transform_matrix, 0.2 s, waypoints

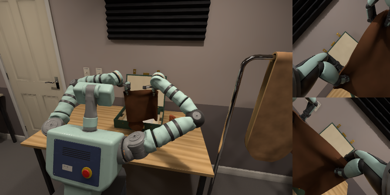R 535 -231 361, 30 6 -95, 93 19 30, 3, tips 17 34 104, 18 55 103, 7 46 109. L 525 -42 362, 31 -3 -95, -95 8 -31, 6, tips 12 -22 105, 18 -40 105, 3 -40 107. Base. Camera -382 -394 703, 90 22 -37, 24 -97 1
right matrix: -0.196 0.934 0.299 0.535 0.981 0.187 0.059 -0.231 0.000 0.305 -0.952 0.361; gripper: 0.003; thumb: 0.017 0.034 0.104; index: 0.018 0.055 0.103; middle: 0.007 0.046 0.109
left matrix: -0.082 -0.948 0.309 0.525 -0.997 0.078 -0.025 -0.042 0.000 -0.310 -0.951 0.362; gripper: 0.006; thumb: 0.012 -0.022 0.105; index: 0.018 -0.040 0.105; middle: 0.003 -0.040 0.107
base: 0.000 0.000 0.000

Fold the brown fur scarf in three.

right matrix: -0.195 0.934 0.299 0.535 0.981 0.186 0.059 -0.231 -0.001 0.305 -0.952 0.361; gripper: 0.000; thumb: 0.015 0.053 0.096; index: 0.017 0.052 0.102; middle: 0.004 0.031 0.101
left matrix: -0.083 -0.947 0.310 0.525 -0.997 0.079 -0.025 -0.042 -0.001 -0.311 -0.950 0.362; gripper: 0.000; thumb: 0.014 -0.046 0.097; index: 0.015 -0.025 0.097; middle: 0.004 -0.030 0.101
